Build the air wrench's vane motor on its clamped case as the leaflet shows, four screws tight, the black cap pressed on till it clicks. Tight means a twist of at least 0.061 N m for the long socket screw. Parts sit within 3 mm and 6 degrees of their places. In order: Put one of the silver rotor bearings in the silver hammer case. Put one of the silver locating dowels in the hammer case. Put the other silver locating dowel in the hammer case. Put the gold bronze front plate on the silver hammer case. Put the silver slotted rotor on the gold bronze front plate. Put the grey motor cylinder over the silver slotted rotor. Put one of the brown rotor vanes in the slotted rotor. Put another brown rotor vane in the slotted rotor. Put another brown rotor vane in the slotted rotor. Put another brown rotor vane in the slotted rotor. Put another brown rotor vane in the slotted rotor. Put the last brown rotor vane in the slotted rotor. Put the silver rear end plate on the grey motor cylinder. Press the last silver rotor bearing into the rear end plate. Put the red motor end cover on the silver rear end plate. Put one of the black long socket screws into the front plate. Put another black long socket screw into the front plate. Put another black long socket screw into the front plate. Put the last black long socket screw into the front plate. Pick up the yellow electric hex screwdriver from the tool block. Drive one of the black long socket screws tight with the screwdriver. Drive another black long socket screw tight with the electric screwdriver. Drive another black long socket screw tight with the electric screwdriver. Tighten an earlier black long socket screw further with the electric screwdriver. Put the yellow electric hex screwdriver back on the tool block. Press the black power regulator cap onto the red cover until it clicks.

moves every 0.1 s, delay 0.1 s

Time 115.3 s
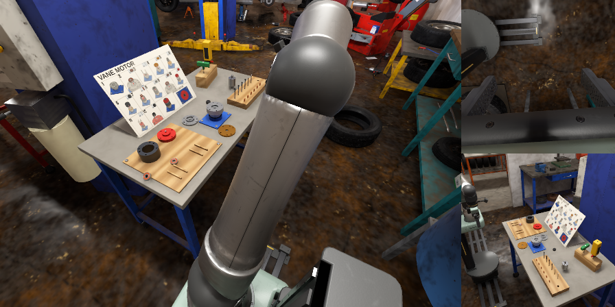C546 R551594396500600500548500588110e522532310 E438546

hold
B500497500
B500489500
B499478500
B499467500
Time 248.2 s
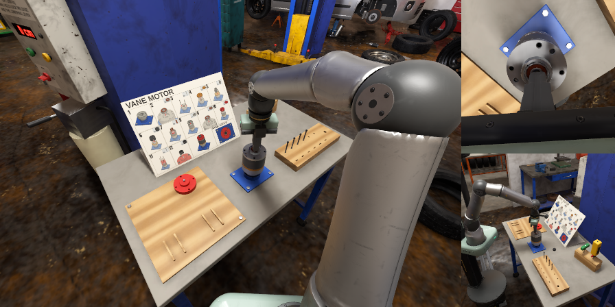C545 R520626382500600500600500506005e547534302 E502545

R500496501
hold
hold
hold
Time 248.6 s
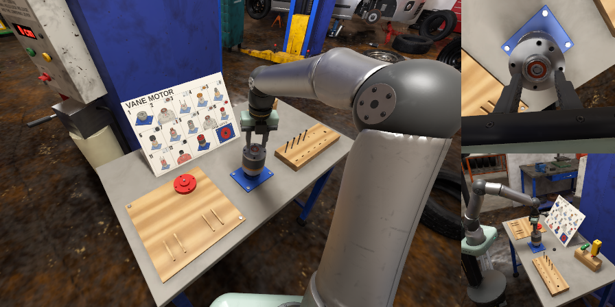C545 R520624382500600500600500506042e547533302 E502545

hold
R498499500500499500500
R489494498500496500500e500500500
R477492495500492500540
R462500492500489500540
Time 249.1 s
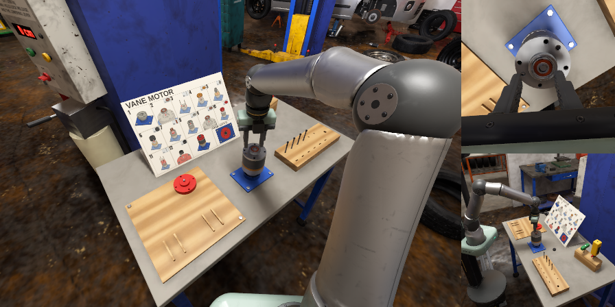C545 R515622381500600500599500512042e547533302 E502545

R450509491500488500540
R445512490500488500527
R445512489500487500500
R445513489500487500500
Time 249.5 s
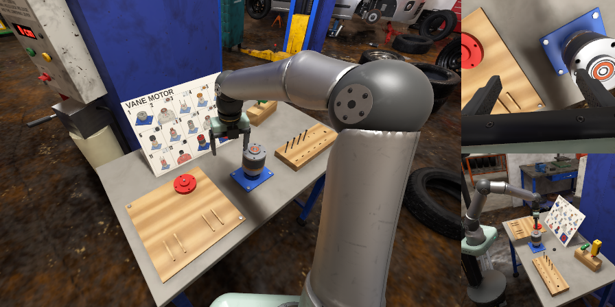C545 R492626377500600500595500531097e539536307 E502545

R444513490500487500500
R445513489500487500500e480514518
R446515489500487501500
R453525491500487501500
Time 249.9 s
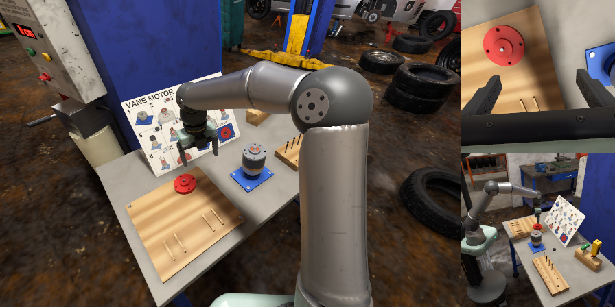C545 R467632372500600499587500549097e529542315 E502545

R462534493500486500500
R478534496500489500500
R491528498501493501500
R498516499501496501500
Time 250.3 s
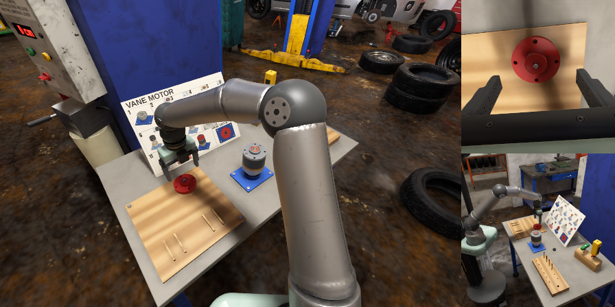C545 R456646370500600500577500563097e522549322 E502545

hold
hold
hold
R500510500
R500520499
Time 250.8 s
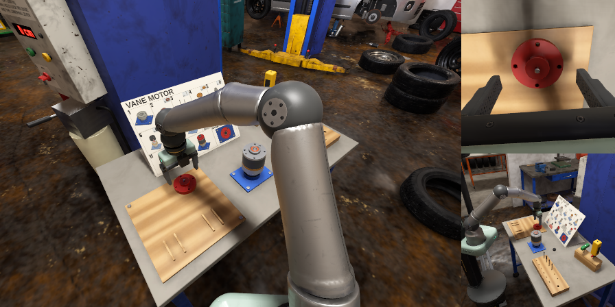C545 R456648370500600500577500564097e522550323 E502545

R499524500
R499523500
R500520500
R500515500e500507507
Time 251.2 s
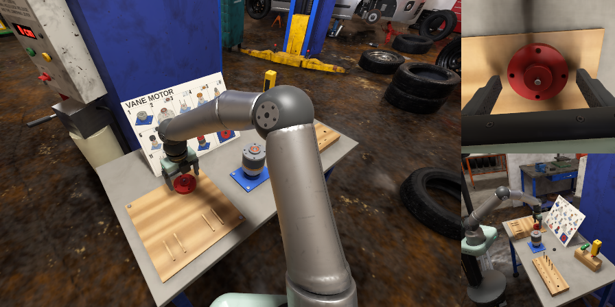C545 R456657370500600500577500564097e520553325 E502545

R500508499
hold
hold
R500500500500500500460
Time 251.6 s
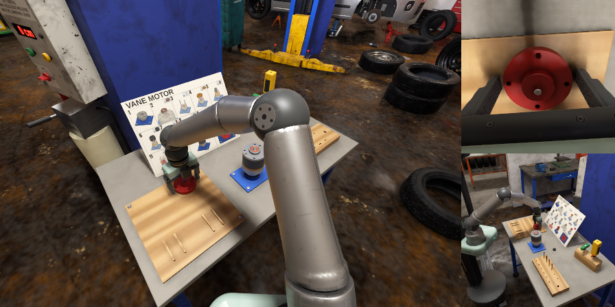C545 R456662370500600500577500564097e520555327 E502545

R500500500500500500460
R500500500500500500460
R500500501500500500490
R500500500500500500490
R500500500500500500490
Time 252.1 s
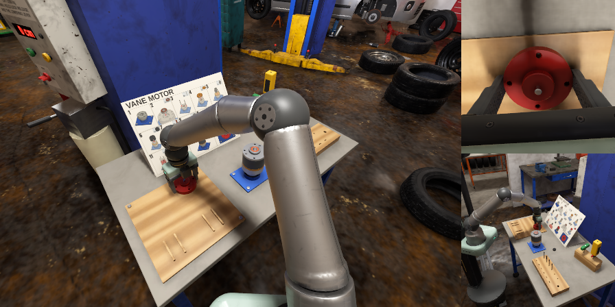C545 R456662370500600500577500564084e520555327 E502545

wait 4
R500495500
R501487500500501500500
R505472501500505500500
R512458503500510500500
R526456506500513500500
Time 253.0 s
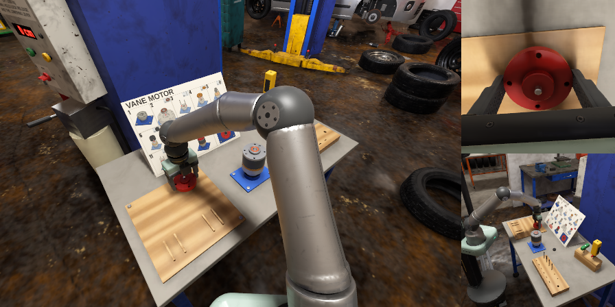C545 R458653370500600500580500560084e523549322 E502545

R539462508500514500500
R546469510499513500500
R549473511499513500500
R551475511500513500500e525486482
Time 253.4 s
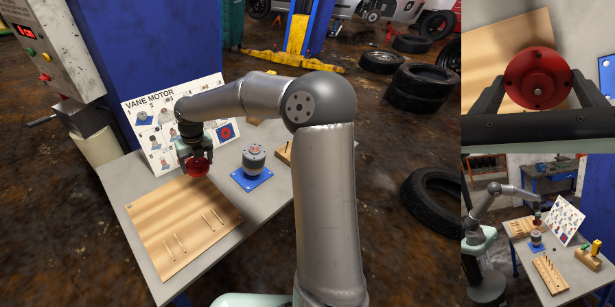C545 R473638373500600500590500544084e531542315 E502545

R551475511500513499500
R551475511500513499500
R551475511500512500500
R551475511500512500500
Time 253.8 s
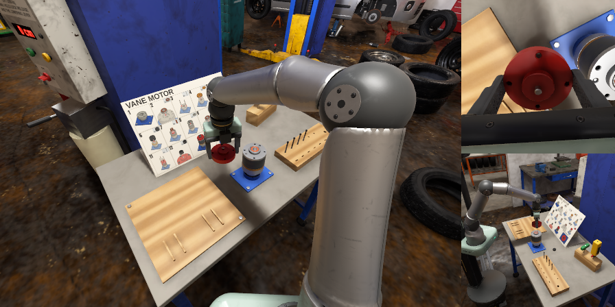C545 R498626378500600500597500523084e543535305 E502545

R549478511500513500500
R539495509500513500500
R528512506500513499500
R514516503499508499500
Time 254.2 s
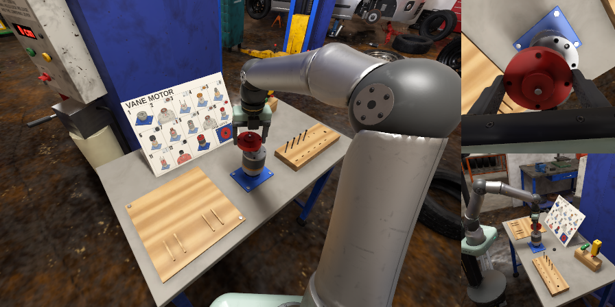C545 R518621383500600500600500503084e547534302 E502545

R503510501
R500504500
hold
hold
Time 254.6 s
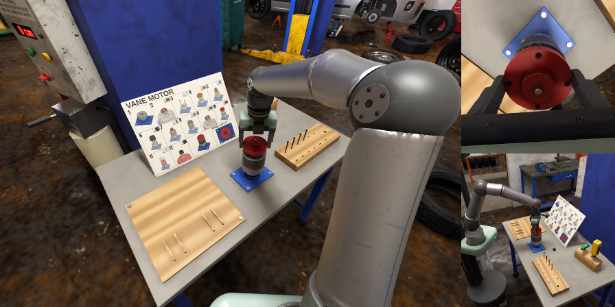C545 R520625383500600499600500499084e547534303 E502545

hold
R500502500501500500500
R500504500
R500505500
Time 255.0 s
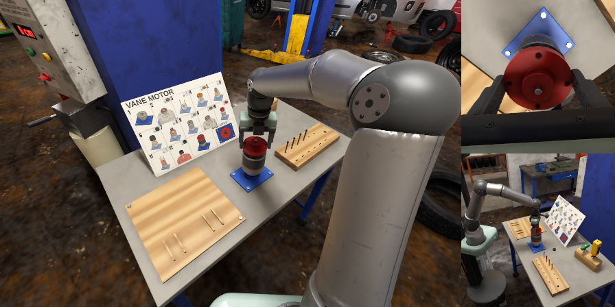C545 R520626383500600500600500499084e547534303 E502545

R500506500
R500507500
R500506500
R500503500
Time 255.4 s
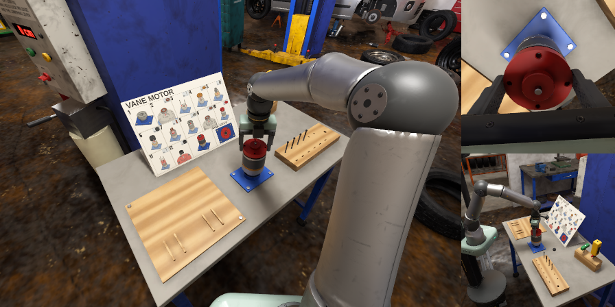C545 R520629383500600500600500499084e547535304 E502545

hold
hold
R500500500500500500510
R500500500500500500507
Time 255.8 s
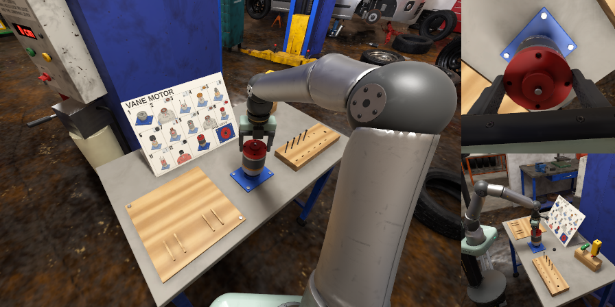C545 R520629383500600500600500499094e547535305 E502545

hold
hold
R500496499
R500489499
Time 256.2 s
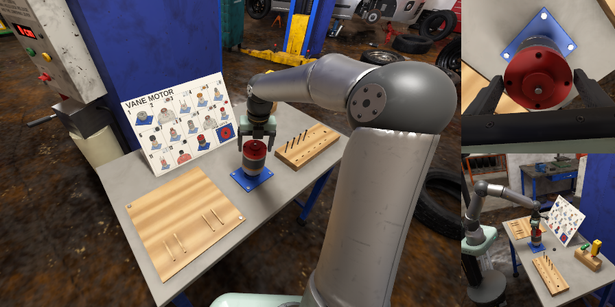C545 R520629383500600500600500499091e547535304 E502545

R507481504500501500500
R518476513500502500500e508501500
R531482521500503500460
R542497528500504500460
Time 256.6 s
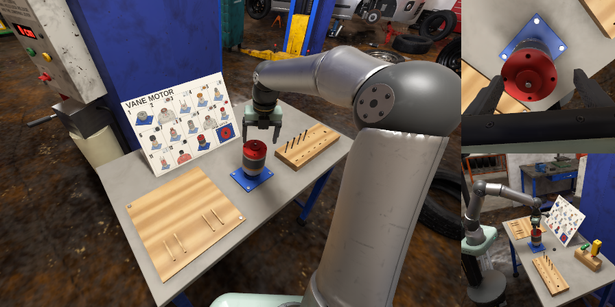C545 R525620387500600500600500497087e549535303 E502545

R547508532500504500460
R549511533500503500473
R545516530500503500500
R540527527500504500500
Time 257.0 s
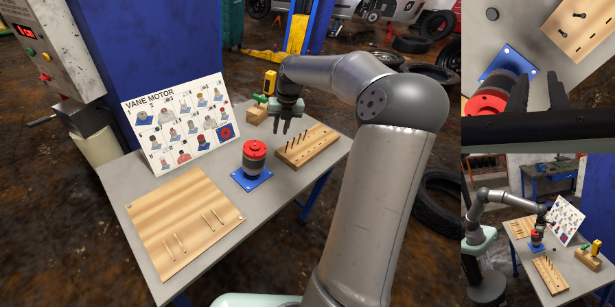C545 R549625402500600500600500490024e558544315 E502545

R528534520500504500500
R515533510
R504523502501501499500
R500510500
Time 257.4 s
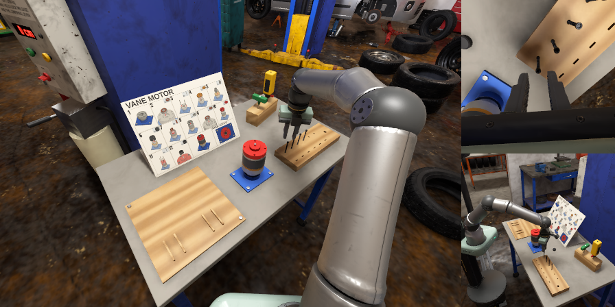C545 R557638407500600499599500486024e562552322 E502545

hold
R500500500
hold
R500503500
R500508500
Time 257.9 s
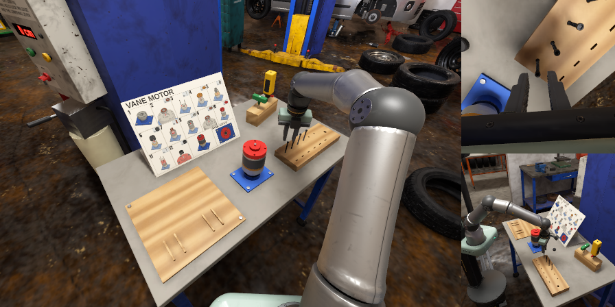C545 R557639408500600500599500486024e562552322 E502545

R500511500e505505503
R500510500
R500506500
R500502500
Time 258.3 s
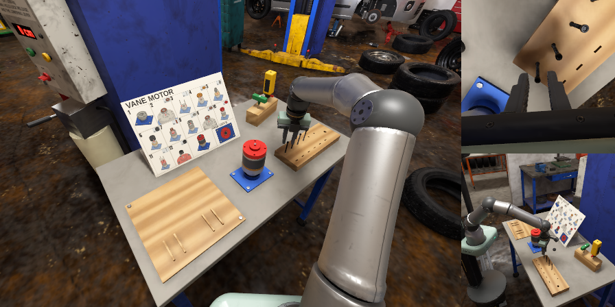C545 R557643408500600500599500486024e563553323 E502545

hold
R500500500500500501476
hold
hold
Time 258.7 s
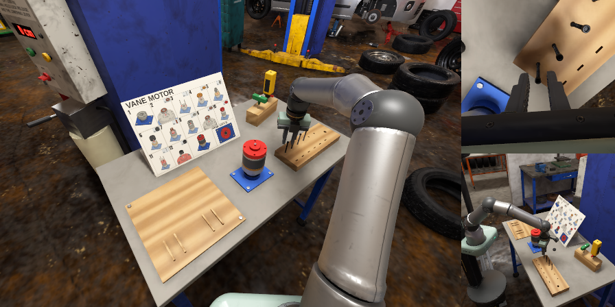C545 R557643408500600500599500486009e563553323 E502545

hold
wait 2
R500493500
R500485500
R500480500
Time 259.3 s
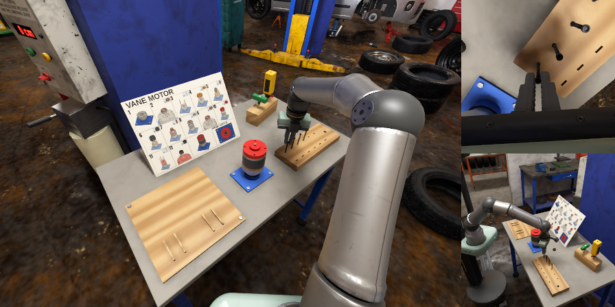C545 R557642407499600500599501486007e563553322 E502545

R499476500
R494468497500498500500
R486461494500495500500
R474461489500493500500
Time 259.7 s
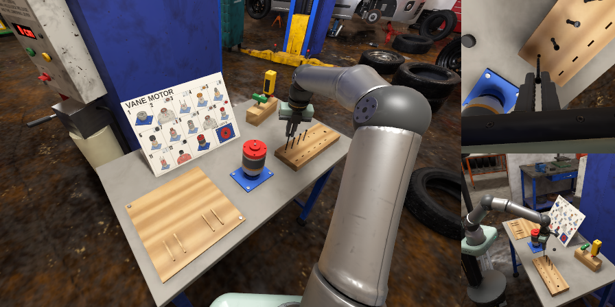C545 R555631407499600500599501488007e561549319 E502545

R465465485499493500500
R460468483499493500500
R459469482500493500500
R459468482500493500500
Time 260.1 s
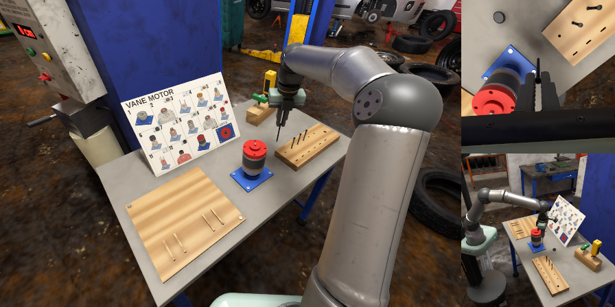C545 R539613400500600500600500499007e553540311 E502545

R461470483500493500500
R467482486499493500500
R474493489499494500500
R486503494e500499498
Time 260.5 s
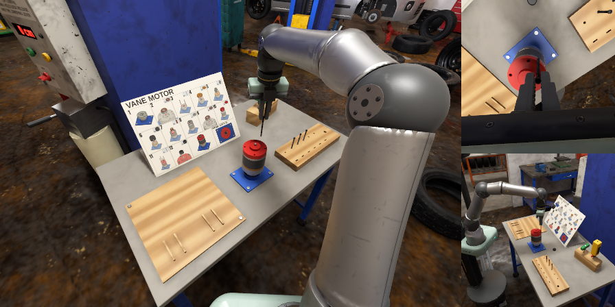C545 R523602393500600500599500510007e547536306 E502545

R496507498500499501500
hold
R500502500
hold
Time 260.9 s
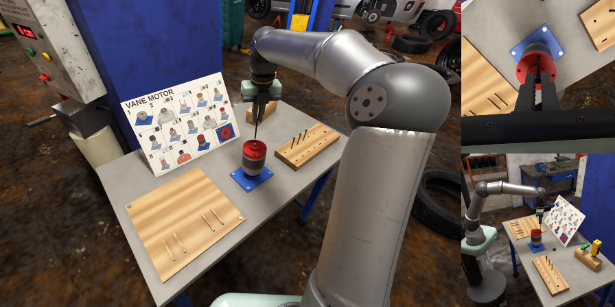C545 R521604392499600500599501512007e548536306 E502545

hold
R500502500
R501505500
R501507501
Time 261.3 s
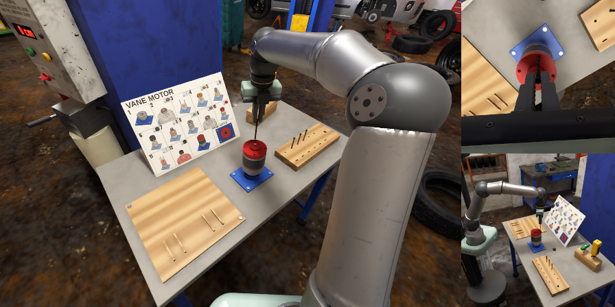C545 R521605392499600500599501512007e548536306 E502545

R501508501
R500513500
R500519499
R500523500
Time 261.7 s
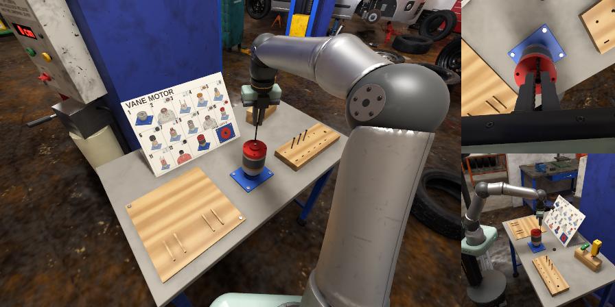C545 R521610392499600500599501512007e549537307 E502545

R500523500
R500524500
R500523500
R499518500
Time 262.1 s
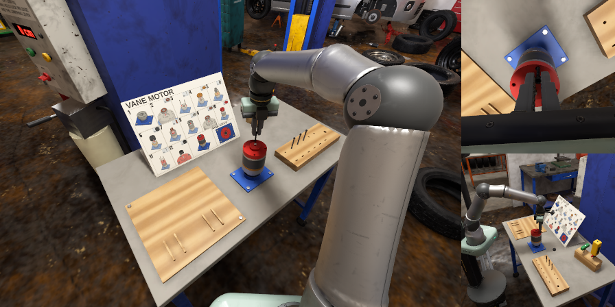C545 R521621392499600500599501512007e549539310 E502545

R499512500
R500506500
hold
hold
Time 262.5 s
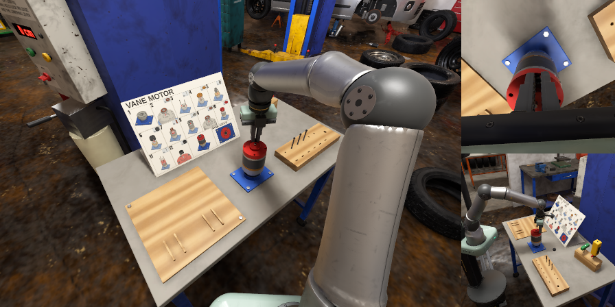C545 R521625392499600500599501512007e549539311 E502545

hold
R500500500500500499510
hold
hold
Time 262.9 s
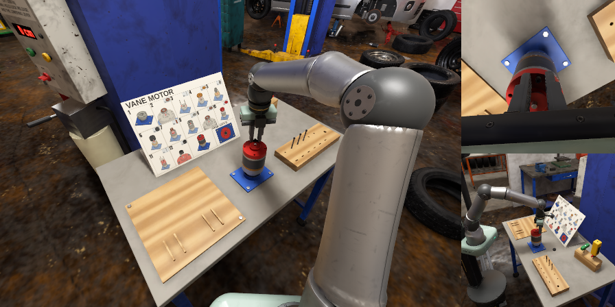C545 R521625392500600500599500512017e549539311 E502545

hold
R501497500
R500493500
R507488504500502500500
R520483510500506500500
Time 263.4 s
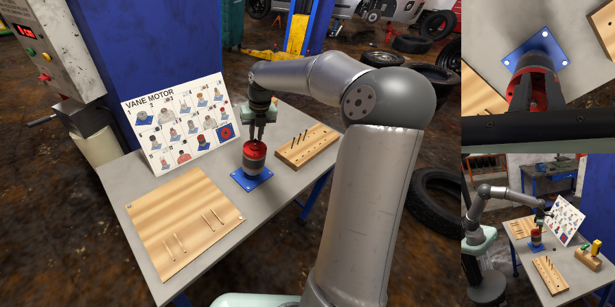C545 R521623392500600500599500512017e549539310 E502545

R534490517500508500506
R543507522500507500500
R548520525500507500500
R550522525500507500500e522522520
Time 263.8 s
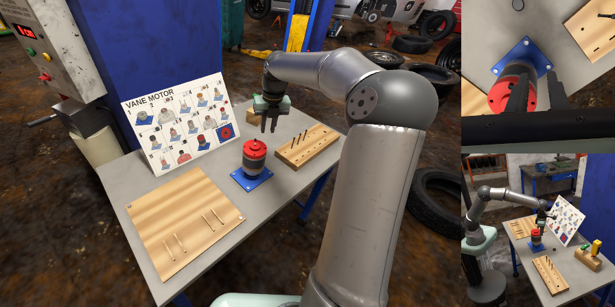C545 R535621399500600500600500502023e553542313 E502545

R550521525500507500500
R550522525500507500500
R541523521501506500500
R526524513501505499500
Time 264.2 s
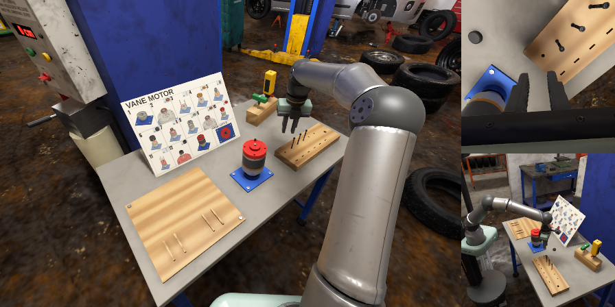C545 R559632411499600499599500490023e563555324 E502545

R512519506501503499500
R503509502
hold
R500499500
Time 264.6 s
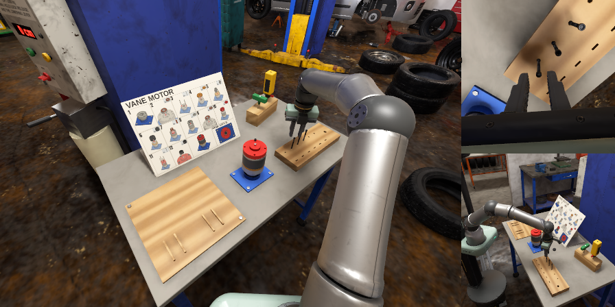C545 R564639414500600500599500486023e564558326 E502545

hold
R500503500
R500508500500501500500
R501511500
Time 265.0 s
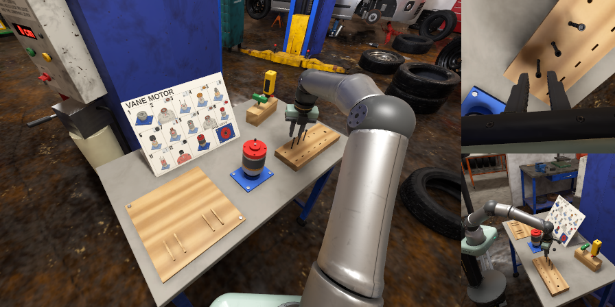C545 R564640414500600500599500486023e565558326 E502545

R500509500
R500506500
hold
hold
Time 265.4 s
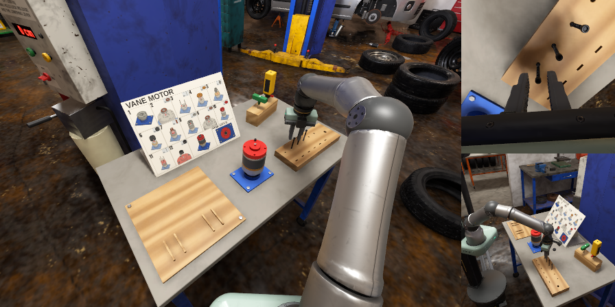C545 R565643414500600500599500485023e565559327 E502545

R500500500500500500477
hold
hold
hold
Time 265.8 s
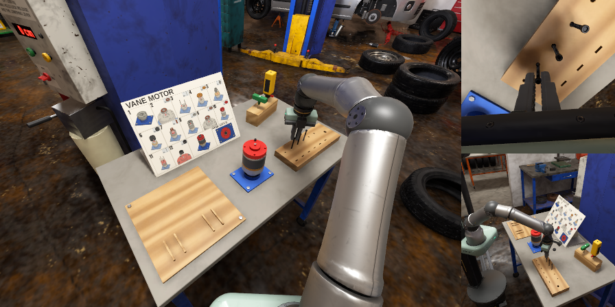C545 R565643414500600500599500485007e565559327 E502545

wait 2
R500493500
R500485500
R500480499
R499476499
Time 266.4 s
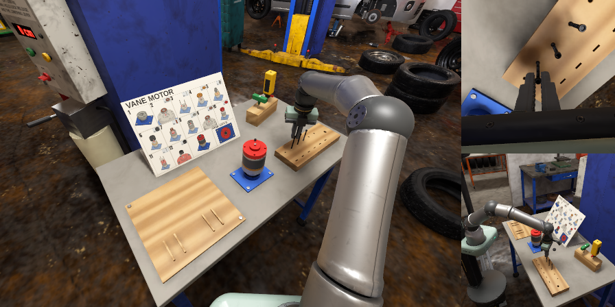C545 R565639414500600500599500486007e564557326 E502545

R495464496500497500500
R488454490499495500500
R476455479499495500500e492475478
R465463470500494500500
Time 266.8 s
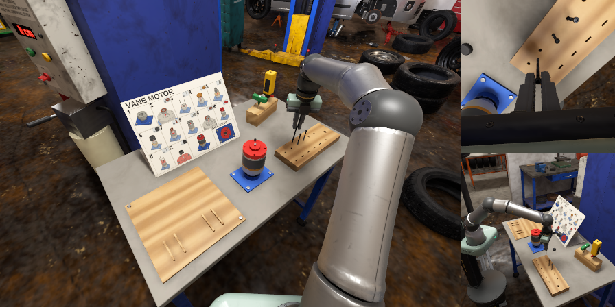C545 R562624412500600500599500489007e562552322 E502545

R460470465500494500500
R457473463499494500500
R456475463499494500500
R456474462500495501500
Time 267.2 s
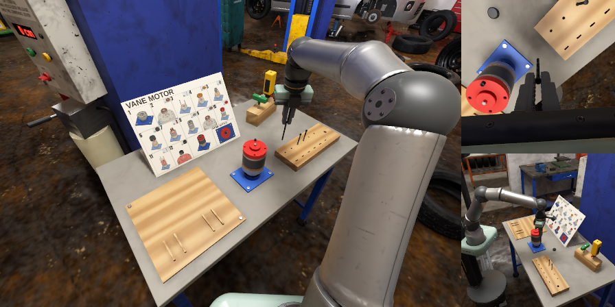C545 R542609395501600500600499500007e553536304 E502545

R457474463500495501500
R459478464499494500500
R465495471499494500500
R475511479499495500500
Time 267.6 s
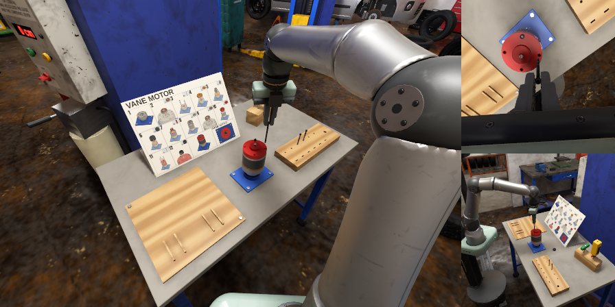C545 R526599380500600500600500507007e547529293 E502545

R488515489
R496511496500499501500
hold
R500501501
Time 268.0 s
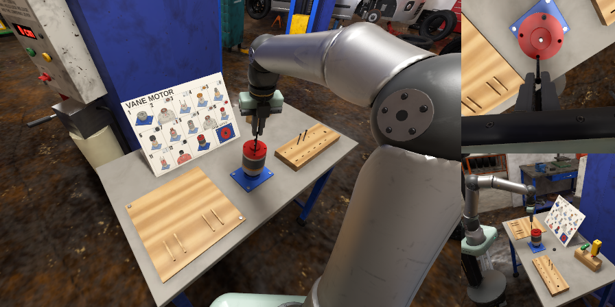C545 R519604375500600500599500512007e545528290 E502545

hold
hold
R501503500500500499500
R501505501
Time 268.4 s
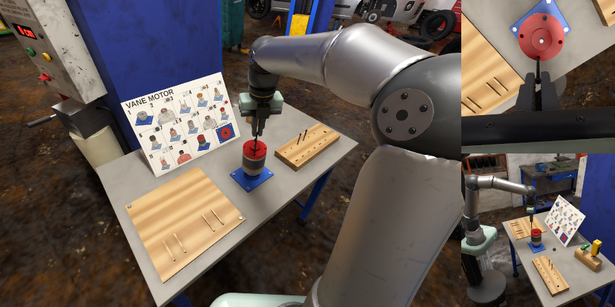C545 R519604375500600500599500512007e545528290 E502545

R500507501
R499508500
R500513500
R500519500
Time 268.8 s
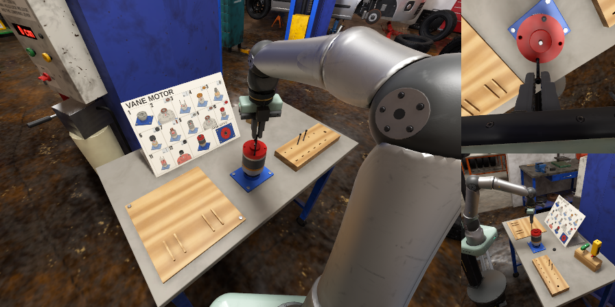C545 R519607375501600500599499512007e545528291 E502545

R500523500
R500524499
R501524499
R501523499e506505508
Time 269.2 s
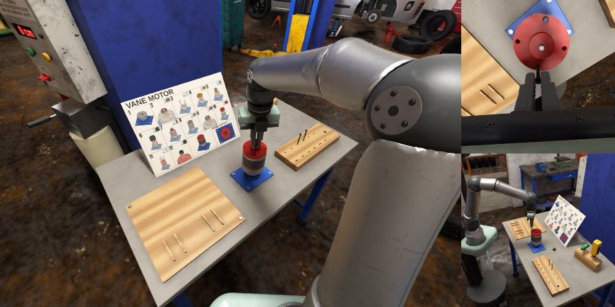C545 R519617375501600500599499512007e545529293 E502545

R500518500
R500512500
R500506500
hold
